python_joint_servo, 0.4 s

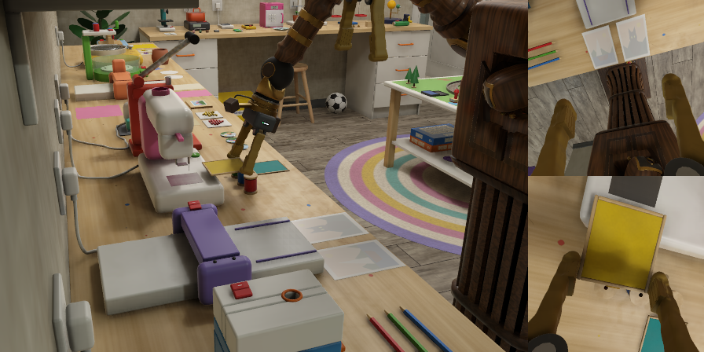R joints 126 2 -11 95 56 -12 -60, 571 -315 78, 40 -1 -92, 0 -100 1, 80. L joints 150 -13 35 69 -8 -79 38, 456 -27 363, 0 0 -100, 0 -100 0, 100. Torso joints 341. Camera 906 747 497, -32 -87 -38, -94 34 1
right.servo_j([2.201, 0.042, -0.187, 1.662, 0.978, -0.204, -1.052])
right.gripper.move(0.080)
left.servo_j([2.621, -0.225, 0.607, 1.209, -0.140, -1.373, 0.658])
left.gripper.move(0.100)
torso.move(0.341)

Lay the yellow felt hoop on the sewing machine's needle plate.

right.servo_j([2.040, -0.093, -0.375, 1.382, 0.950, -0.479, -0.843])
right.gripper.move(0.074)
left.servo_j([2.621, -0.225, 0.606, 1.212, -0.140, -1.370, 0.658])
torso.move(0.342)
